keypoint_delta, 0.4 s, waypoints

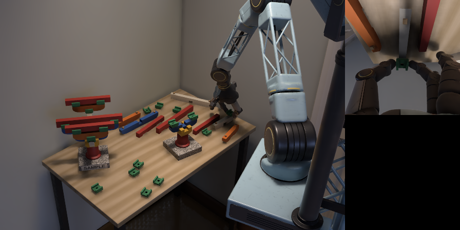R 292 1169 1769, 25 94 24, -66 -2 75, 32, tips 0 -29 176, 30 94 176, 0 26 178, -30 96 176. Camera 1226, 1 56 83, 100 -1 0

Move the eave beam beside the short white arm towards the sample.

R480464492470514471450510481t500496500i500525485m500506500r500523485
